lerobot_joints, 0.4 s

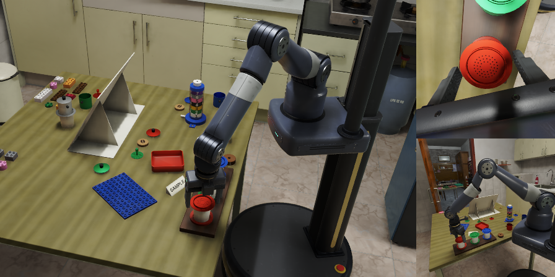R joints -42 64 67 -8 55 132, 474 337 868, 1 -14 -99, -100 -8 0, 82. Torso joints 586. Base. Camera 669 1357 1813, -16 -81 -57, -99 15 5
{"j1.pos": -41.8, "j2.pos": 63.6, "j3.pos": 66.6, "j4.pos": -7.9, "j5.pos": 54.8, "j6.pos": 132.1, "grip.pos": 74, "t1.pos": 585.7, "forward.pos": 0.0, "left.pos": 0.0, "turn_left.pos": 0.0}

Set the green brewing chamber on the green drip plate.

{"j1.pos": -41.8, "j2.pos": 63.4, "j3.pos": 66.6, "j4.pos": -7.9, "j5.pos": 55.0, "j6.pos": 132.0, "grip.pos": 83, "t1.pos": 585.8, "forward.pos": -0.1, "left.pos": 0.0, "turn_left.pos": 0.0}
